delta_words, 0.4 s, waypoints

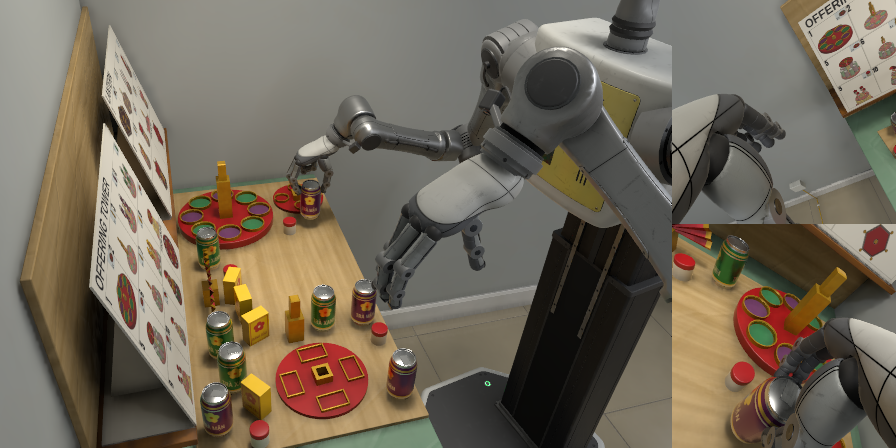R -35 825 1298, 0 100 0, -100 0 -2, 45, tips 14 20 134, 26 82 135, 7 81 135, -11 45 61. L 124 433 515, 0 100 0, 90 0 43, 104, tips 9 10 133, 25 -112 135, 7 -113 135, -11 -113 131. Base. Camera 948, 2 59 81, 100 -4 0

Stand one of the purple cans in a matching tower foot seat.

R left 82 up 36 away 28 ccw 1 close 15t501519496i499489498m500489497r500501499 L left 1 B500500500
